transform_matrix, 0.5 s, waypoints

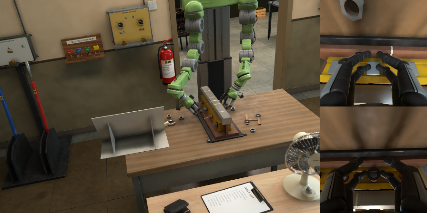R 453 -300 61, 0 61 -79, -100 0 0, 47, tips 18 -31 147, 18 32 147, -18 23 148, -18 -24 148. L 454 -127 62, 0 -58 -81, 100 0 0, 11, tips 18 14 147, 18 -14 147, -18 -13 146, -18 14 146. Base. Camera 2158 -727 1099, -87 9 -48, 16 98 -12
right matrix: -0.001 -1.000 0.002 0.453 -0.791 0.002 0.612 -0.300 -0.612 -0.001 -0.791 0.061; gripper: 0.047; thumb: 0.018 -0.031 0.147; index: 0.018 0.032 0.147; middle: -0.018 0.023 0.148; ring: -0.018 -0.024 0.148
left matrix: -0.002 1.000 -0.004 0.454 0.813 -0.001 -0.582 -0.127 -0.582 -0.005 -0.813 0.062; gripper: 0.011; thumb: 0.018 0.014 0.147; index: 0.018 -0.014 0.147; middle: -0.018 -0.013 0.146; ring: -0.018 0.014 0.146
base: 0.000 0.000 0.000

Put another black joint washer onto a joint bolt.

right matrix: 0.006 -1.000 -0.004 0.454 -0.791 -0.007 0.612 -0.282 -0.612 0.000 -0.791 0.060; thumb: 0.019 -0.032 0.147; middle: -0.018 0.017 0.146; ring: -0.018 -0.017 0.146
left matrix: -0.001 1.000 -0.004 0.454 0.812 -0.002 -0.583 -0.133 -0.583 -0.004 -0.812 0.062; middle: -0.018 -0.015 0.148; ring: -0.018 0.015 0.148
